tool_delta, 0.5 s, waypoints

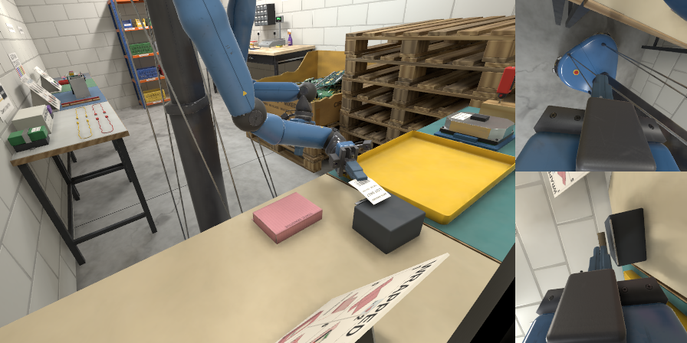R 243 397 610, 14 11 -99, -2 99 11, 0. L 116 454 912, -20 90 -38, -77 -38 -51, 0. Base. Camera 504, -5 50 87, 100 9 0

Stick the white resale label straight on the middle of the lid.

R500500500500500500499 L500500501500500500501 B492486500
